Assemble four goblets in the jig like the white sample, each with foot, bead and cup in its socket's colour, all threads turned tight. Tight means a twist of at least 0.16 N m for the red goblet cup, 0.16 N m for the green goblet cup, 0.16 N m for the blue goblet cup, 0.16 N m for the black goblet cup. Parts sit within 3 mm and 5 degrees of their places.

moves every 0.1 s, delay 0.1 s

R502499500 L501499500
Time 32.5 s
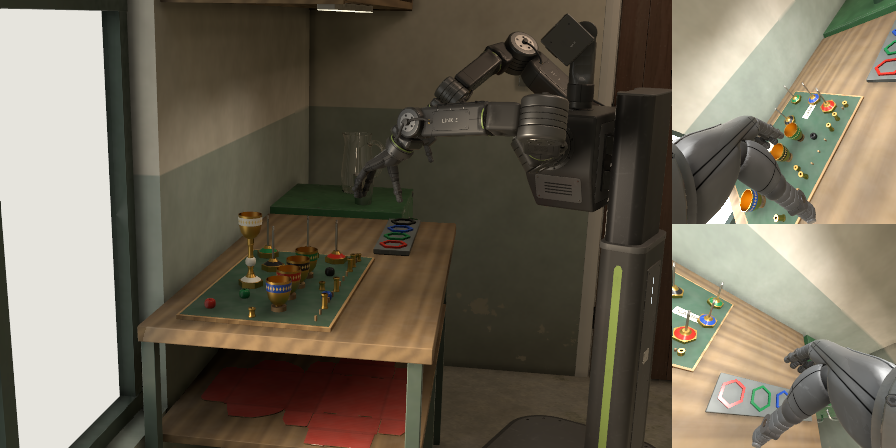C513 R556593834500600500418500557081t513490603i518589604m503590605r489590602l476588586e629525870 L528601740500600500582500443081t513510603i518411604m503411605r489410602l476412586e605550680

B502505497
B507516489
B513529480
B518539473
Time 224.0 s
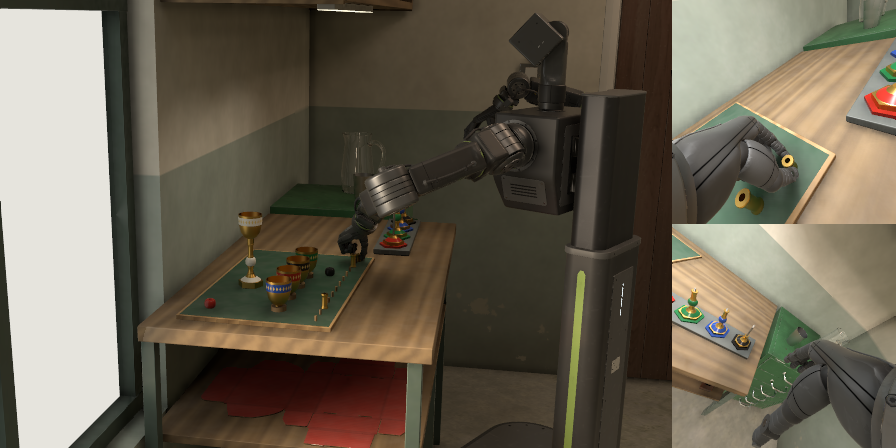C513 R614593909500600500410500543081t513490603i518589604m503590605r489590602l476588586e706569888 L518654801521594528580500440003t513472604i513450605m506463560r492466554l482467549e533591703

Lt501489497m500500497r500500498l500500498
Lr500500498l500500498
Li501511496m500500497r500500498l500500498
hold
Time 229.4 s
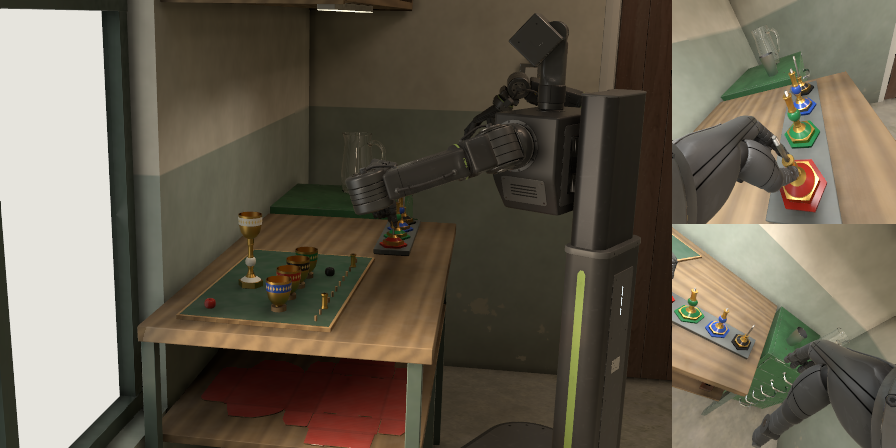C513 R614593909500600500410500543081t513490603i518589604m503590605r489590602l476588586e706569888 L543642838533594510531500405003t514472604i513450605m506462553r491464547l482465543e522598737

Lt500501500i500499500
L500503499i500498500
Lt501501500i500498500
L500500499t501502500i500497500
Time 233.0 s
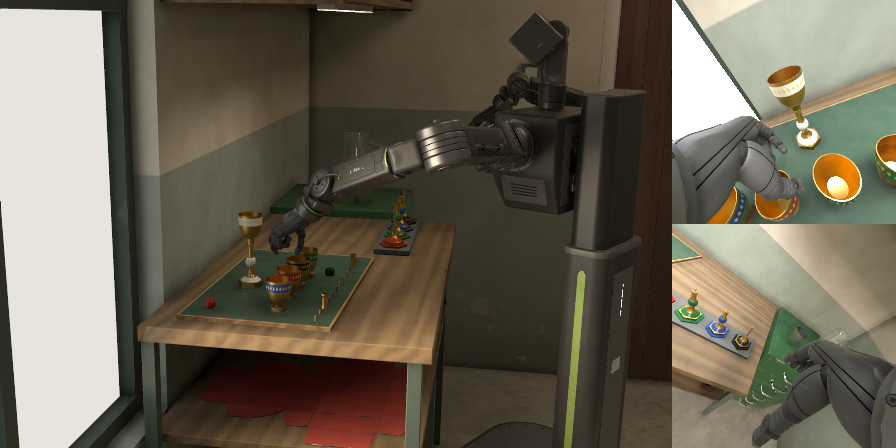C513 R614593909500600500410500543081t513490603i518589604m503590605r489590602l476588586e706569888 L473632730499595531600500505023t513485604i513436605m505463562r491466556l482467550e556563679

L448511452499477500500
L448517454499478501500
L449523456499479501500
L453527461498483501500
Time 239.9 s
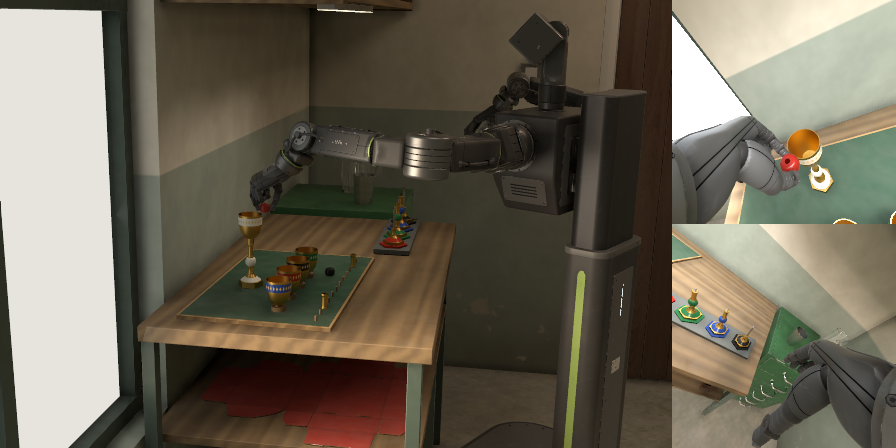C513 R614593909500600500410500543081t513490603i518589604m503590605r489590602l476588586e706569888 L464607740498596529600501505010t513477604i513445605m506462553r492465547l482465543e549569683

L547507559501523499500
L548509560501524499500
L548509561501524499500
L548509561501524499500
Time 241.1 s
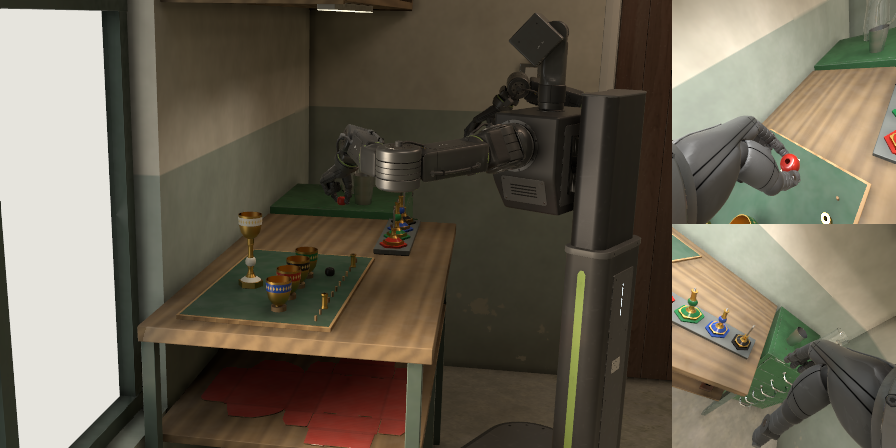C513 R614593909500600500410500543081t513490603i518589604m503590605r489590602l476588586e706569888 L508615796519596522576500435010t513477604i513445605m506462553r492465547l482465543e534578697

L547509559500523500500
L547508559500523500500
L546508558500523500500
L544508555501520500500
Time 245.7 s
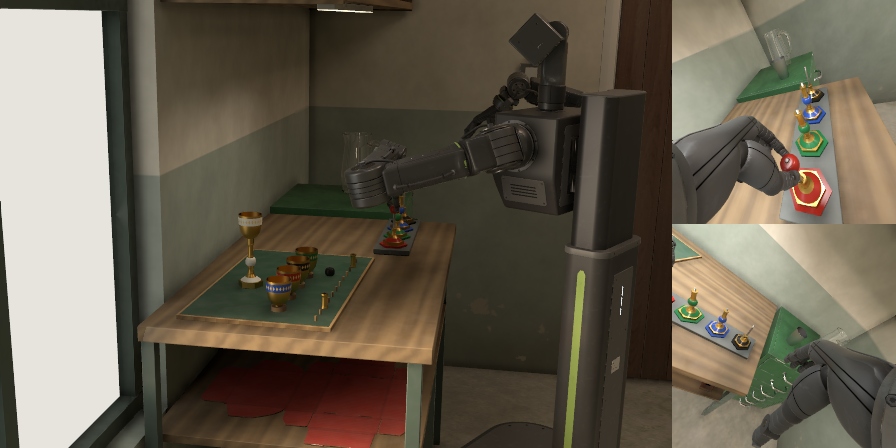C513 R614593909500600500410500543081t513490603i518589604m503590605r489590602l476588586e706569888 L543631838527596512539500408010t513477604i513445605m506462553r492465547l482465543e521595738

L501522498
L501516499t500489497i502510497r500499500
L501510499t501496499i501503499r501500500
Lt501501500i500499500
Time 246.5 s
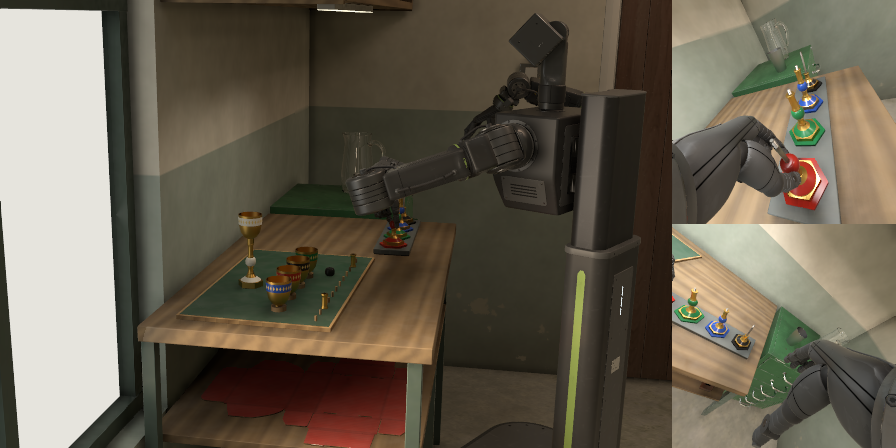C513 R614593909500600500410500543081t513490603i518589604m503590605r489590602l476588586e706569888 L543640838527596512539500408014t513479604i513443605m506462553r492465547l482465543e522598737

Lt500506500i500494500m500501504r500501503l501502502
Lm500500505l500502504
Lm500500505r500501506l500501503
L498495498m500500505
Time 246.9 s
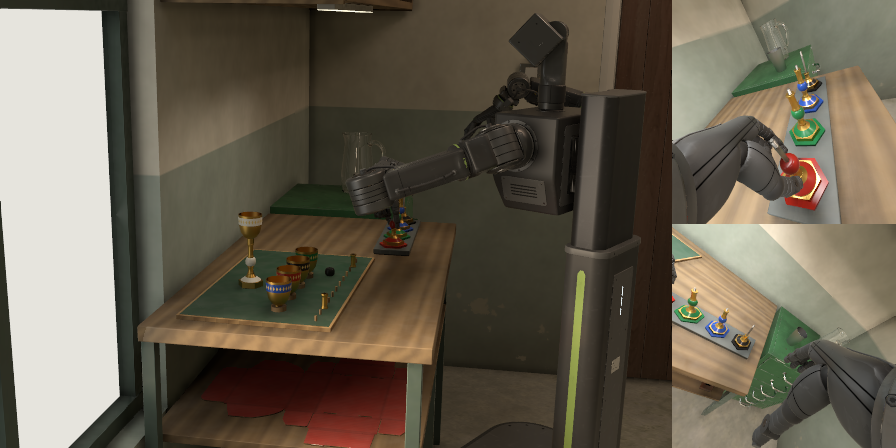C513 R614593909500600500410500543081t513490603i518589604m503590605r489590602l476588586e706569888 L543640838527596512539500408022t513484604i513437605m506463557r492466550l482467545e522598737

L495486496l500500501
L490479492m500501503r500500502l500500501
L486475486500499500500l500500501
L481480475500498500500t500495500i500505500l501500503
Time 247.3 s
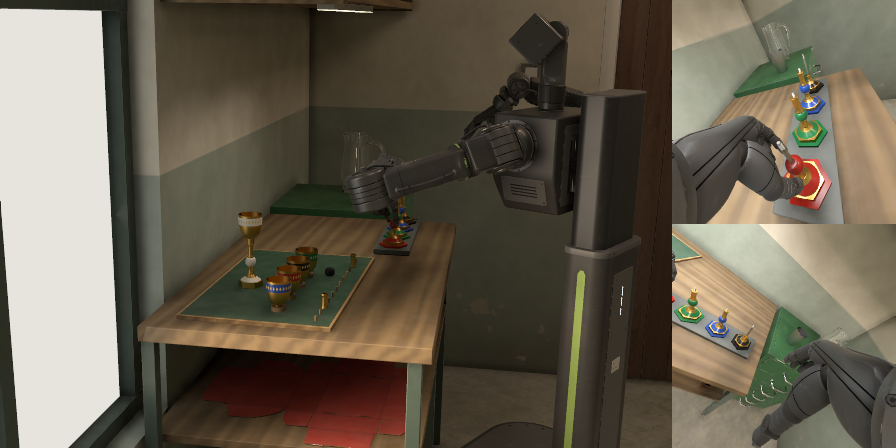C513 R614593909500600500410500543081t513490603i518589604m503590605r489590602l476588586e706569888 L542637837527596512539500408023t513485604i513437605m506463562r492466555l482467547e522597736

L476489463499496501500
L472498451499494502500i500505500
L468505442498492503500
L466508436498492503500t500493499i501507499m500500498r500500499l500500499
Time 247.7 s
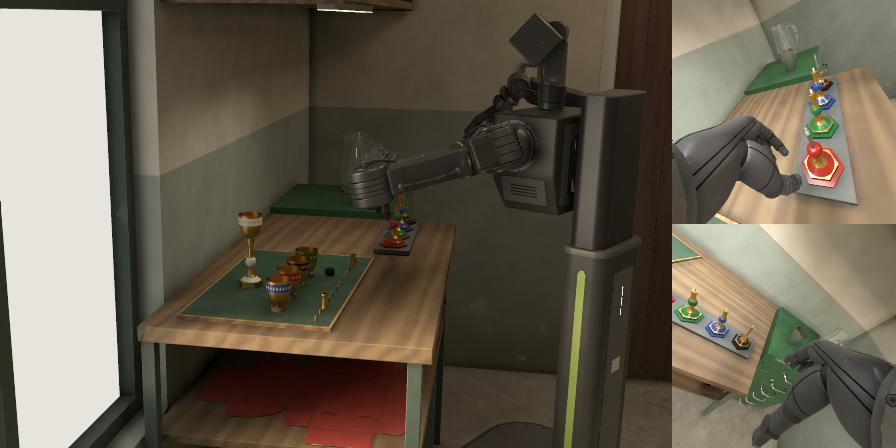C513 R614593909500600500410500543081t513490603i518589604m503590605r489590602l476588586e706569888 L535633828525596512543500410016t513481604i513441605m506464563r492466556l482467550e523592726

L465509434498491503500t500501500i500501500m499500500r499500500l499500500
L465509434498491503500t500496499i500505499m500500499r500500499l500500499
L466510435498491503500t500502501i499497501m500500501r500500501l500500501
L468513440498492502500
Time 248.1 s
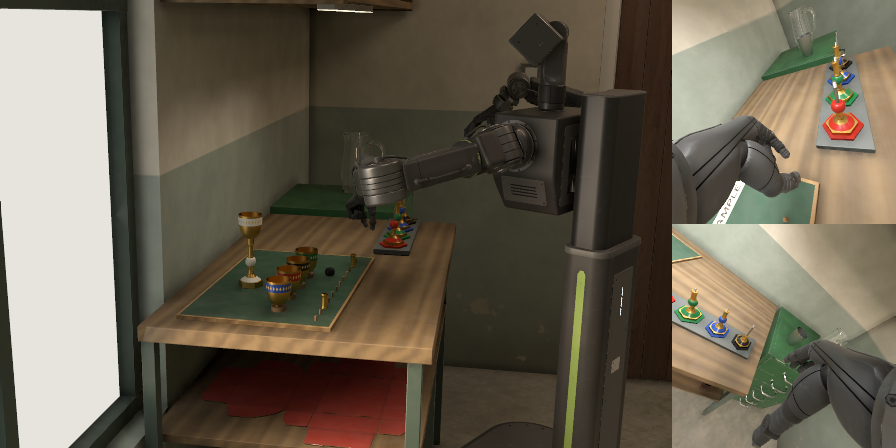C513 R614593909500600500410500543081t513490603i518589604m503590605r489590602l476588586e706569888 L525635810521597513550500413012t513478604i513445605m505464562r492466555l482467550e529586707

L472517447498493502500i500497500
L478519458498495502500
L484518468
L489514479499498501500
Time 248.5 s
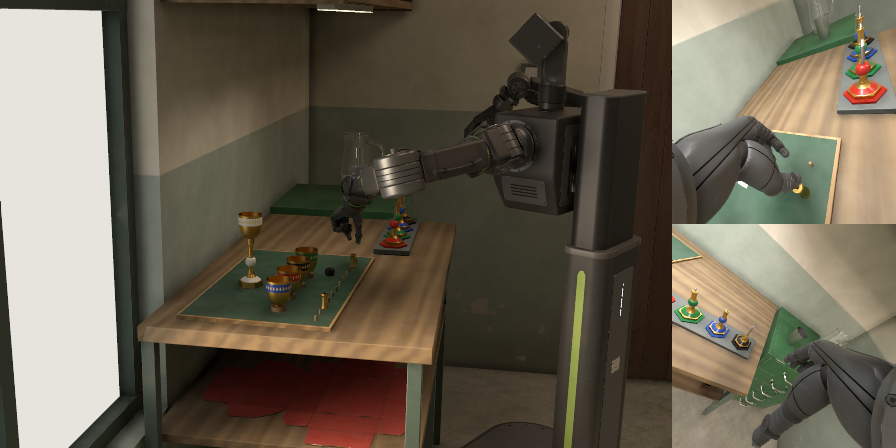C513 R614593909500600500410500543081t513490603i518589604m503590605r489590602l476588586e706569888 L514640790518598513558500418014t513479605i513443605m505464562r492466556l482467551e536580695

hold
L498504494
hold
hold
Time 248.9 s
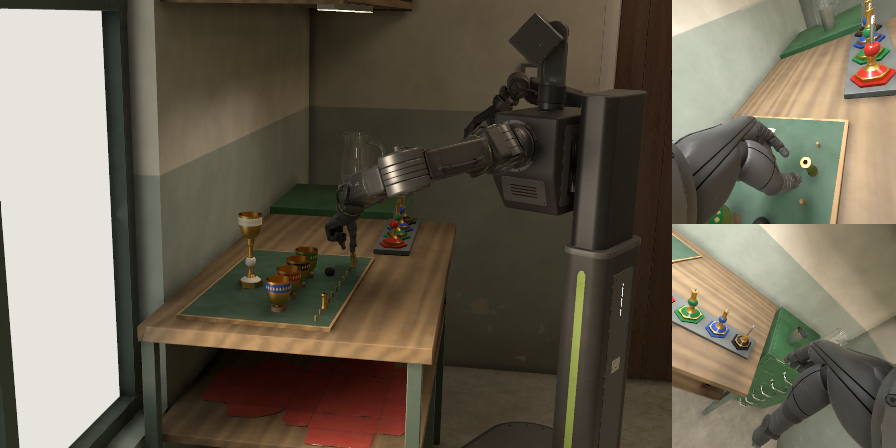C513 R614593909500600500410500543081t513490603i518589604m503590605r489590602l476588586e706569888 L511644785517598512559500419014t513479605i513443605m505464562r492466556l482467551e538579692

hold
L501499500
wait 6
L506507504
L511515507
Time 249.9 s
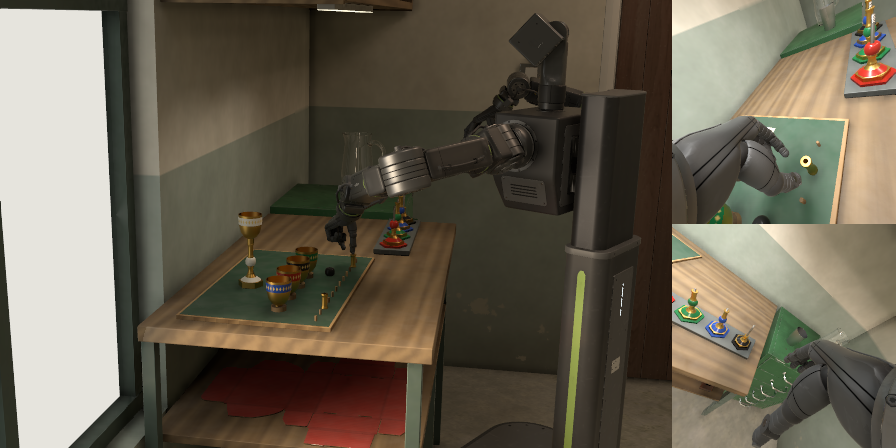C513 R614593909500600500410500543081t513490603i518589604m503590605r489590602l476588586e706569888 L511644785517598512559500419014t513479605i513443605m505464562r492466556l482467551e538579692

L512521508
L510522507t500498499i500501500
L506518504t500494499i500502500r500500499l500500499
L504514501t501490498i501506499m500500498r500500498l500500498
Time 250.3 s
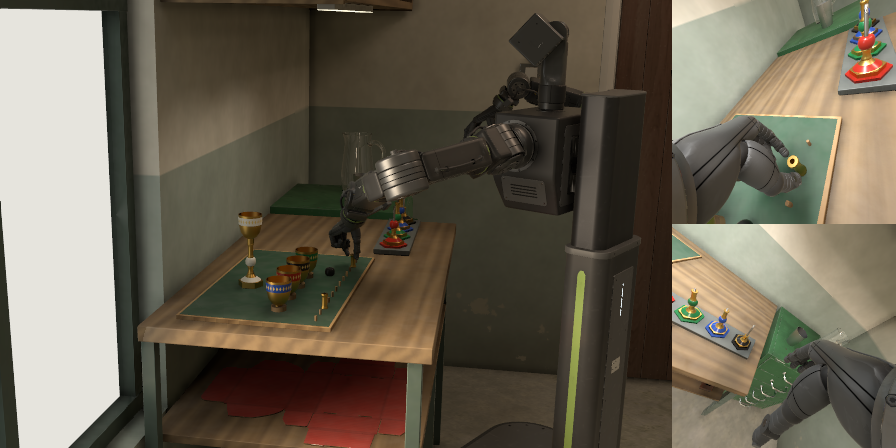C513 R614593909500600500410500543081t513490603i518589604m503590605r489590602l476588586e706569888 L513649787517598512559500419013t513479605i513443605m505464562r492466556l482467551e537581694

Lt500501500i500499500m500499500r500500499l501500500
Lt500498499i500503499m500499500l501500500
Lt499504501i499499501m500500501r500500501l500500501
L500500500t499500501
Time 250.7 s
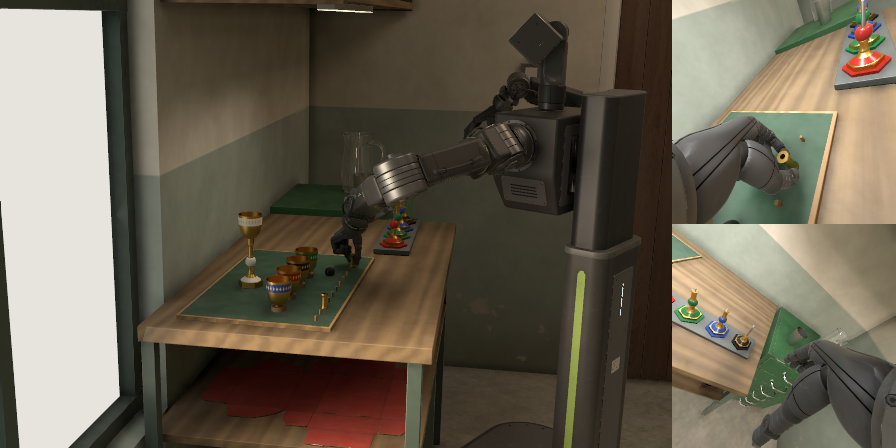C513 R614593909500600500410500543081t513490603i518589604m503590605r489590602l476588586e706569888 L514653788517598512559500419008t513475604i513445605m505463562r492467555l482467550e536583695

Lt500498501i500502501
Lt500496500i500505500
Lt500495500i500506500
Lt500497500
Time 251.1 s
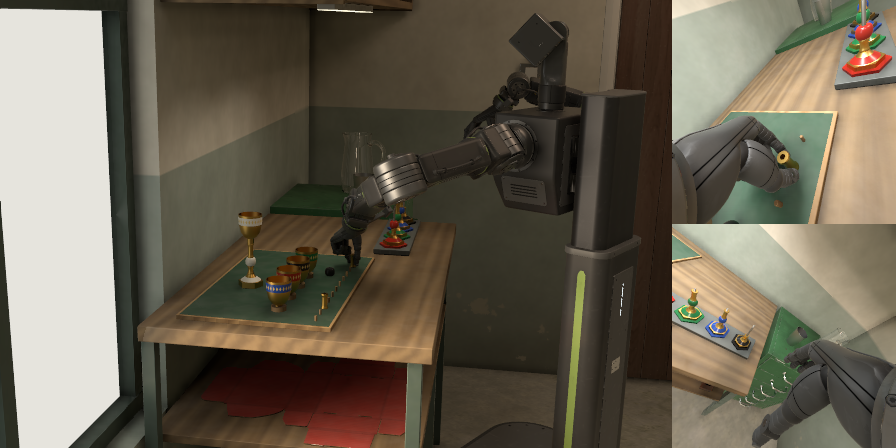C513 R614593909500600500410500543081t513490603i518589604m503590605r489590602l476588586e706569888 L514653788517598512559500419007t513474605i513446606m505464562r492467556l482467550e536583695

Lt501496498i501505498
Lt501491497i502510496m500500498r500500498l500500498
Lt501487495i502512495m500500497l501500498
Lr500500497
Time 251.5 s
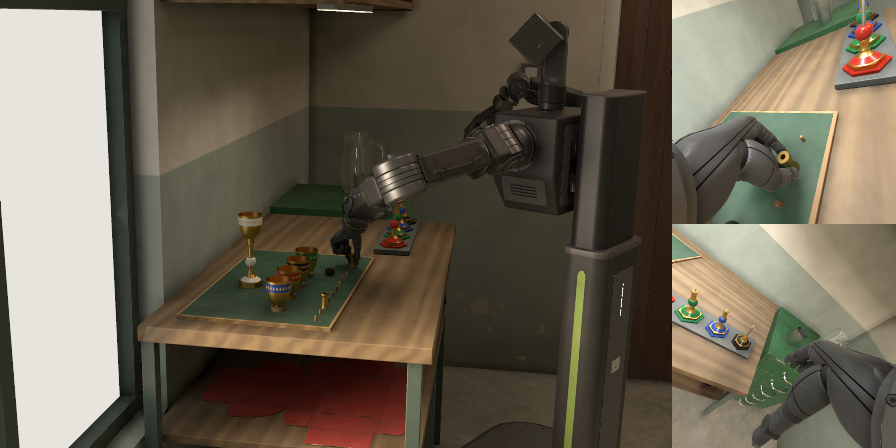C513 R614593909500600500410500543081t513490603i518589604m503590605r489590602l476588586e706569888 L514653788517598512559500419004t513473604i513450605m505464562r492467555l482467550e536583695

Lm500500497l501500498
Lt502489497r500500498
Lt502493498i501507498m500500497r500500498l500500498
Lt502496499i501504499r500500498l500500498
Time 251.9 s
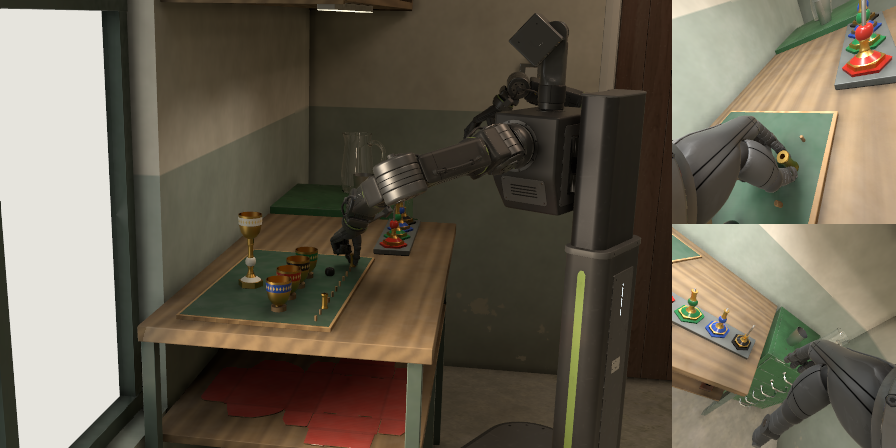C513 R614593909500600500410500543081t513490603i518589604m503590605r489590602l476588586e706569888 L514653788517598512559500419003t512471604i513450605m506463558r492467552l483467547e536583695

Lt502495499m500500498
Lr500499499l500499499
hold
hold
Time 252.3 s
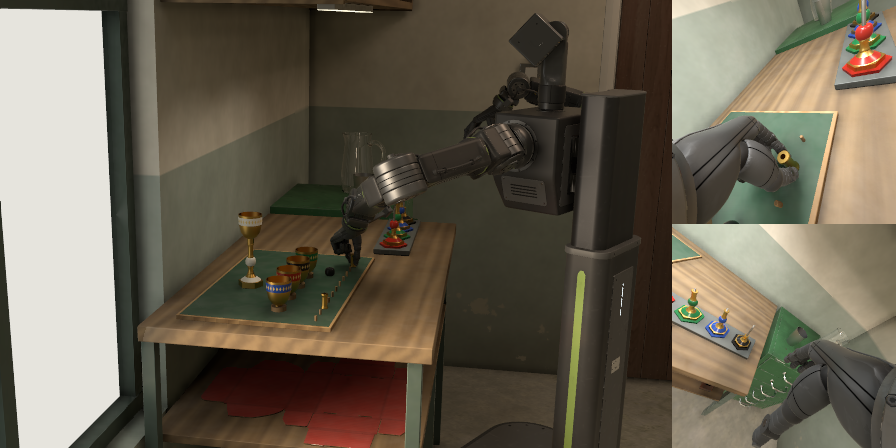C513 R614593909500600500410500543081t513490603i518589604m503590605r489590602l476588586e706569888 L514653788517598512559500419004t513472604i514449605m506463556r492467550l482467545e536583695

L501499500
hold
hold
L501490500
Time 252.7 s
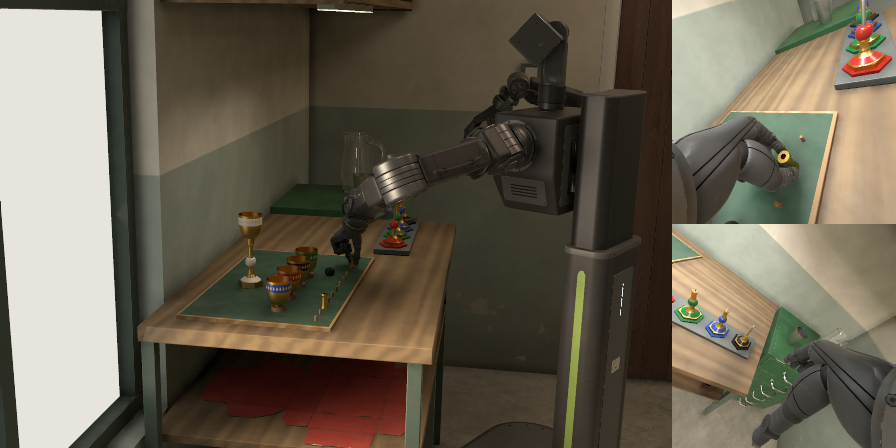C513 R614593909500600500410500543081t513490603i518589604m503590605r489590602l476588586e706569888 L514653788517598512559500419004t513472604i514449605m506463556r492466550l482466545e536583695

L502481501
L504469505500501500500
L508462512500502500500
L515460526500504500500
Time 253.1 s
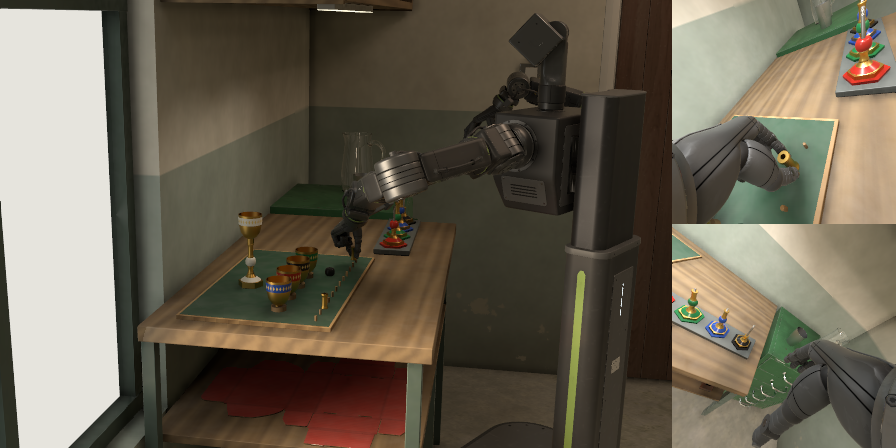C513 R614593909500600500410500543081t513490603i518589604m503590605r489590602l476588586e706569888 L515647789517598512559500419004t513472604i514449605m506463556r492466550l482466545e537582695

L521462539500507500500t501494498r499499500e483505522
L526466550500509500500t501493498i500506498
L530470556500511500500t501492498i500508498m500499499r500499499l500500499
L532473559500512500500t501491497i501509497m500499498r500499498l500499499
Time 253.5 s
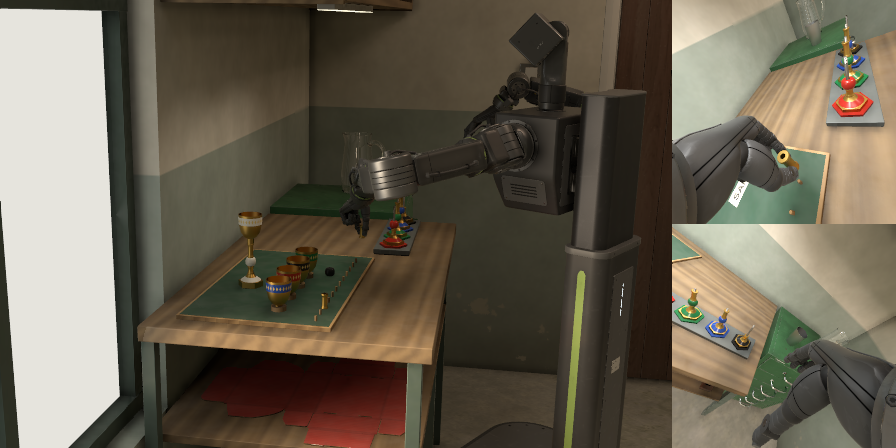C513 R614593909500600500410500543081t513490603i518589604m503590605r489590602l476588586e706569888 L521635801517598511553500415003t513472604i513449605m506463556r491465550l482466545e533583700

L533474560501512500500t502490497i502510497l500499498
L532475560501512500500t502489496i502511496r500499498
L532476558501511500500t501491497i501509497m500500499
L529478552500510500500t501495498i501506498e484503559
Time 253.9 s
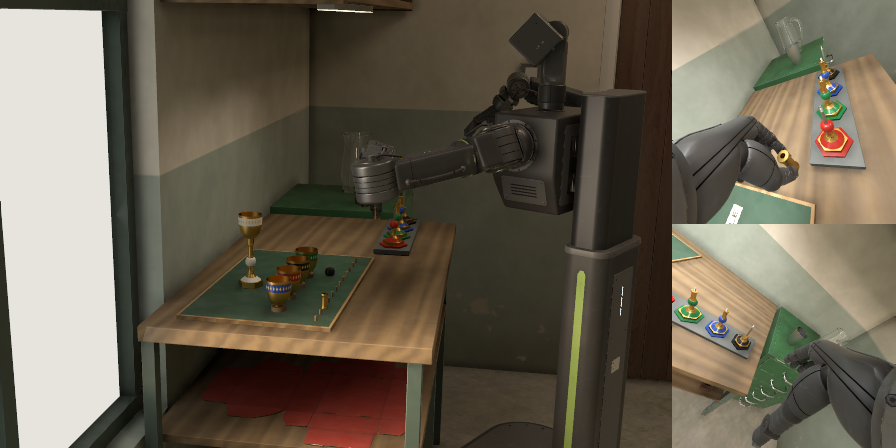C513 R614593909500600500410500543081t513490603i518589604m503590605r489590602l476588586e706569888 L530628818519598509543500410003t513471604i513449605m506462554r492464548l482465543e524588717

L526480545500508500500t501496499i501504499m500500501r500500501l500500501
L520484536501506500500t501495499r500501502l500501502
L515488526501504500500m500501502
L509493516l501501501
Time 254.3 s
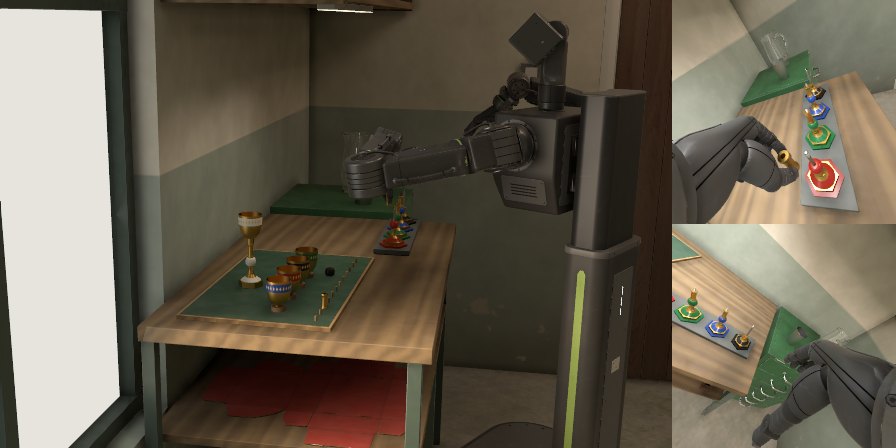C513 R614593909500600500410500543081t513490603i518589604m503590605r489590602l476588586e706569888 L539622834520598506533500406004t513472604i514449605m506462554r492465549l482466544e520589735

L505496507
hold
hold
hold
hold
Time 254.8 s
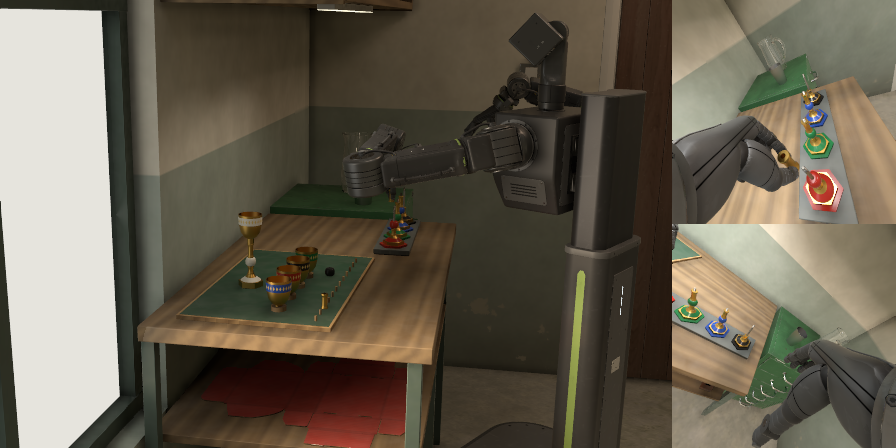C513 R614593909500600500410500543081t513490603i518589604m503590605r489590602l476588586e706569888 L541621837520598507532500405003t513472604i514449605m506463555r492465549l482466545e520589740

hold
hold
L500500498
hold
hold
L500499499
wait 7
L504502500
L507504502
